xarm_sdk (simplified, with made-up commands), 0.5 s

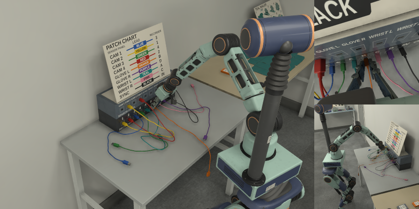R 686 113 60, 50 14 -85, 27 -96 0, 16. Base. Camera -663 936 1149, 70 -44 -57, -53 -85 0
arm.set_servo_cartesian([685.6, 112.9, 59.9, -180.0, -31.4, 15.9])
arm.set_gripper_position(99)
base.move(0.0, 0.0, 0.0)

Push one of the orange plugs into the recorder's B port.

arm.set_servo_cartesian([701.2, 117.6, 59.1, -179.6, -32.0, 15.7])
arm.set_gripper_position(2)
base.move(-0.1, 0.0, 0.0)
